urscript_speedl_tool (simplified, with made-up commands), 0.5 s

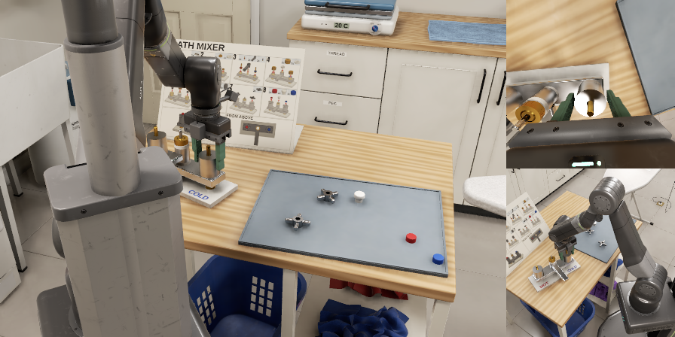R -111 644 1131, 0 100 0, 81 0 -59, 60. Base. Camera 737, 0 51 86, 100 0 0

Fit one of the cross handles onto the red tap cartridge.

speedl(in_tool([0.006, 0.017, -0.127, 0.00, 0.00, -0.02]), a=5)
rq_move(116)
set_base([0.000, 0.000, 0.000])
